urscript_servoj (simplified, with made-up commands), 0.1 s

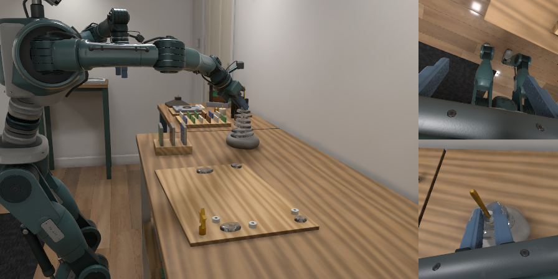R joints 91 23 -100 72 -121 49 53, 701 -99 148, 70 13 -71, 18 -98 1, 16. L joints 102 51 -75 130 -68 103 -97, 309 170 250, 0 0 -100, 0 -100 0, 110. Torso joints 412. Base. Camera 19 -1359 387, 39 89 -25, 92 -39 2
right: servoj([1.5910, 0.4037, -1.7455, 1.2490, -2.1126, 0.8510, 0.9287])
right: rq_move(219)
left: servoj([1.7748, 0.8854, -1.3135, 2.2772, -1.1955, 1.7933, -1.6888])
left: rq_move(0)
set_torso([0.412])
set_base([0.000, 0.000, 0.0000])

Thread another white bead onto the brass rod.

right: servoj([1.5901, 0.4033, -1.7460, 1.2463, -2.1093, 0.8517, 0.9259])
right: rq_move(255)
left: servoj([1.7743, 0.8849, -1.3139, 2.2760, -1.1960, 1.7935, -1.6896])
